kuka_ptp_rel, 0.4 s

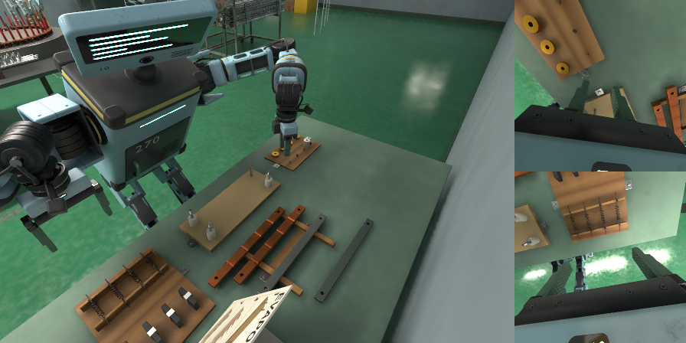R joints 121 80 -60 131 110 -112 55, 341 -361 209, 1 0 -100, 0 -100 0, 110. L joints 140 57 -106 118 99 -85 109, 454 267 103, 0 0 -100, 77 -64 0, 40. Torso joints 353. Base. Camera 879 -412 674, -48 59 -65, 78 62 -2

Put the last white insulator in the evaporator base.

R: PTP_REL {A1 0.15, A2 -0.13, A3 0.10, A4 -0.08, A5 0.13, A6 -0.17, A7 0.10}
L: PTP_REL {A1 1.19, A2 13.59, A3 -0.52, A4 -2.62, A5 -1.95, A6 -4.08, A7 -10.73}
SET_torso({t1 -1.0})
